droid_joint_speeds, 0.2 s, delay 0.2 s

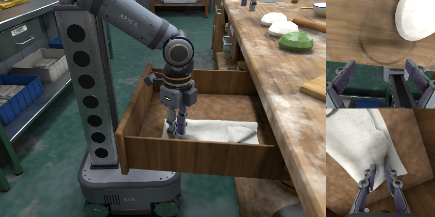R joints -36 31 91 31 -55 41, 197 -384 669, 0 0 -100, -65 -76 0, 22. L joints 22 0 78 0 -99 0, 531 216 855, 0 0 -100, 0 -100 0, 106. Torso joints 805. Camera 164 -908 1079, 0 84 -54, 100 -1 -3

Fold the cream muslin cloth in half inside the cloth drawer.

[0.00, 0.00, 0.00, 0.00, 0.00, 0.00, 0.79, 0.00, 0.00, 0.00, 0.00, 0.00, 0.00, 0.00, 0.000]
